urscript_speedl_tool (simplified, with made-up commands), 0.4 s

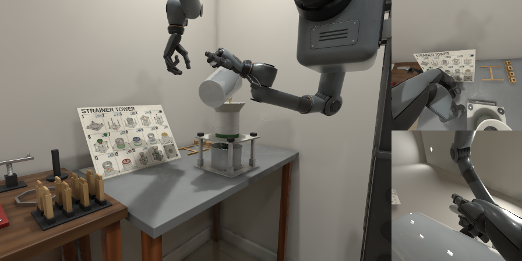R 29 -100 835, -91 31 28, -38 -88 -29, 0, tips 68 96 78, 25 45 62, 6 43 53, -14 42 48. L -52 -112 970, 54 84 10, 83 -51 -21, 26, tips 17 -25 123, 25 -67 125, 6 -68 124, -13 -40 66. Base. Camera 312, 0 15 99, 100 0 0

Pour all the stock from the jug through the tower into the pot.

right: speedl(in_tool([-0.010, 0.001, -0.005, -0.03, 0.02, 0.08]), a=5)
right: rq_move(255)
right: set_thumb([0.000, 0.000, 0.000])
right: set_index([0.000, 0.000, 0.000])
right: set_middle([0.000, 0.000, 0.000])
right: set_ring([0.000, 0.000, 0.000])
left: speedl(in_tool([0.000, 0.000, 0.000, 0.00, 0.00, 0.00]), a=5)
left: rq_move(187)
left: set_thumb([0.000, 0.000, 0.000])
left: set_index([0.000, 0.000, 0.000])
left: set_middle([0.000, 0.000, 0.000])
left: set_ring([0.000, 0.000, 0.000])
set_base([0.000, 0.000, 0.000])
